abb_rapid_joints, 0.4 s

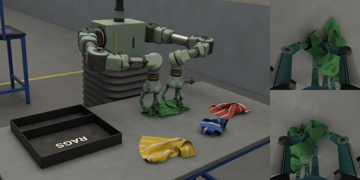R joints 86 26 -94 108 -128 103 50, 452 -76 30, 0 0 -100, -100 0 0, 44, tips 0 -30 146, 26 15 147, -26 15 147. L joints 87 26 -95 108 -127 102 51, 450 77 28, -1 0 -100, 100 0 -1, 51, tips 0 31 147, 27 -15 147, -34 -18 147. Torso joints 344. Base. Camera 1580 -1029 655, -75 56 -34, 59 81 4
T_ROB_R: MoveAbsJ [86.2,25.5,-94.2,107.8,-127.6,103.1,50.2], vmax, fine, tool0;
T_ROB_R: g_MoveTo 43.9;
T_ROB_R: Set_thumb [0.0,-30.3,146.4];
T_ROB_R: Set_index [25.8,15.1,146.7];
T_ROB_R: Set_middle [-25.7,15.0,146.7];
T_ROB_L: MoveAbsJ [86.5,25.6,-95.1,108.0,-126.7,102.4,51.0], vmax, fine, tool0;
T_ROB_L: g_MoveTo 50.5;
T_ROB_L: Set_thumb [0.0,30.5,146.6];
T_ROB_L: Set_index [26.6,-15.0,147.0];
T_ROB_L: Set_middle [-34.2,-18.4,147.3];
Set_torso [344.2];
Set_base [0.0,0.0,0.0];

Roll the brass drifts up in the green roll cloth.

T_ROB_R: MoveAbsJ [86.5,25.6,-94.1,107.9,-127.3,103.4,50.1], vmax, fine, tool0;
T_ROB_R: g_MoveTo 51.5;
T_ROB_R: Set_thumb [0.0,-33.1,146.4];
T_ROB_R: Set_index [29.2,17.4,146.7];
T_ROB_R: Set_middle [-29.4,17.2,146.7];
T_ROB_L: MoveAbsJ [86.8,25.6,-95.0,108.1,-126.5,102.6,51.0], vmax, fine, tool0;
T_ROB_L: g_MoveTo 52.2;
T_ROB_L: Set_thumb [0.0,33.9,146.6];
T_ROB_L: Set_index [29.9,-16.7,147.0];
T_ROB_L: Set_middle [-30.2,-17.2,146.6];
Set_base [0.0,0.1,0.0];
